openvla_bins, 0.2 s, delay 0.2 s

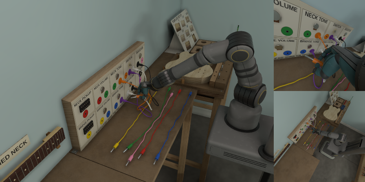R 12 30 1182, -39 80 46, -27 -58 77, 3, tips 15 27 90, 16 47 91, 5 38 53. Base. Camera 797, -2 -84 -53

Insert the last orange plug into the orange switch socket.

135 112 146 136 150 143 0 128 128 128 128 128 128 128 128 128 128 128 128
